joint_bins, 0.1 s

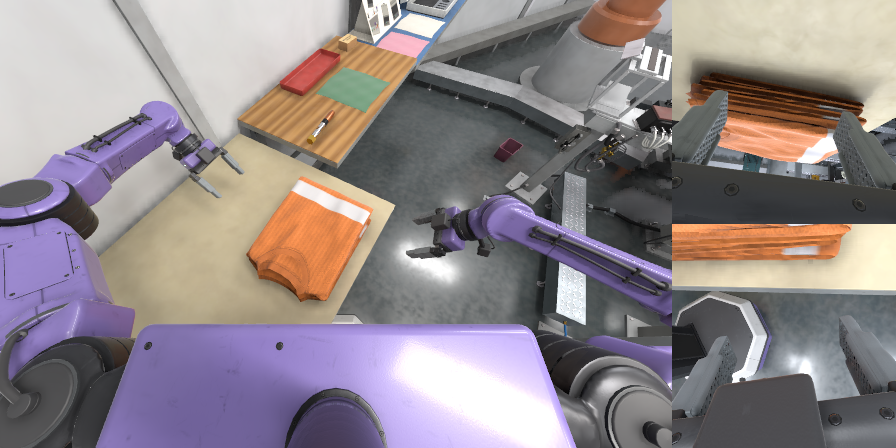R joints 108 94 51 136 -71 -54 -23, 369 -216 946, 18 54 -82, 95 -31 0, 94. L joints 89 48 71 55 -13 -108 -83, 554 334 946, -27 -50 -82, 88 -48 0, 94. Torso joints 802. Base. Head 0 62. Camera 114 0 1499, 47 0 -88, 0 -100 0

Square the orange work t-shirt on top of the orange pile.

done
